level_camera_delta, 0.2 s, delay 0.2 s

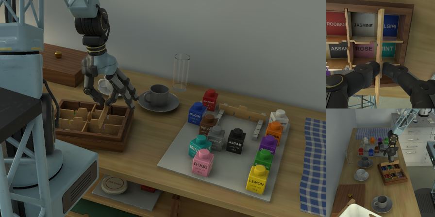R -145 722 1199, 15 99 -2, 98 -15 -11, 0, tips 0 -12 175, 30 97 176, 0 9 177, -30 94 176. Base. Camera 849, 4 53 85, 100 -7 0

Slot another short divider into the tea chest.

R501524500500500500500t500510495i500500500m500484493r500500500 B500500500
